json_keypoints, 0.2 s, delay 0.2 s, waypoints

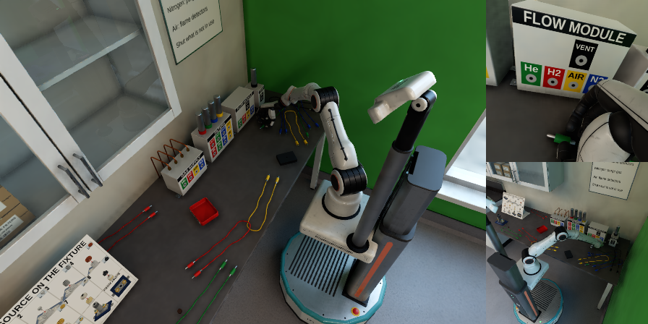R 677 -397 851, 10 35 -93, 96 -28 0, 9, tips 25 45 155, 25 89 157, 9 62 105, -14 57 94, -30 56 85. Base. Camera -9 833 2049, 39 -55 -73, -86 -51 -7
{"arm": {"points": [665.0, -439.3, 963.0, 663.1, -392.9, 851.4, 690.7, -401.0, 851.3], "thumb": [24.6, 45.3, 154.9], "index": [24.7, 88.8, 157.1], "middle": [8.8, 61.9, 105.0], "ring": [-13.8, 56.9, 94.0], "little": [-29.9, 55.7, 84.8]}, "base": [0.0, 0.0, 0.000]}

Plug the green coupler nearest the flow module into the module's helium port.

{"arm": {"points": [667.1, -439.4, 945.1, 664.8, -392.1, 833.9, 692.8, -400.0, 833.8], "thumb": [24.7, 44.7, 154.1], "index": [24.5, 87.9, 156.9], "middle": [8.6, 62.2, 105.4], "little": [-29.5, 55.7, 84.9]}, "base": [-0.2, -0.1, 0.000]}
